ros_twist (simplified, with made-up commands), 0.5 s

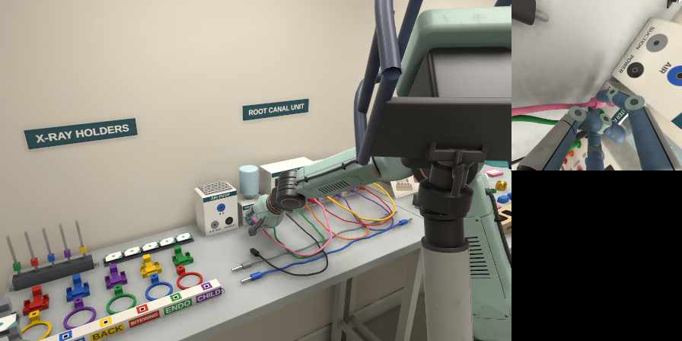R 608 160 38, 71 2 -70, 70 2 71, 20, tips 0 28 102, 13 2 145, -13 2 145. Base. Camera -197 583 553, 83 -44 -36, -47 -88 -2

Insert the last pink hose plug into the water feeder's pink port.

twist: {linear: {x: 0.007, y: -0.001, z: 0.000}, angular: {x: 0.00, y: 0.00, z: 0.00}}
gripper: {position: 0.005}
thumb: {thumb_x: 0.000, thumb_y: 0.000, thumb_z: 0.000}
index: {index_x: 0.000, index_y: 0.000, index_z: 0.000}
middle: {middle_x: 0.000, middle_y: 0.000, middle_z: 0.000}
cmd_vel: {linear: {x: 0.000, y: 0.000}, angular: {z: 0.000}}
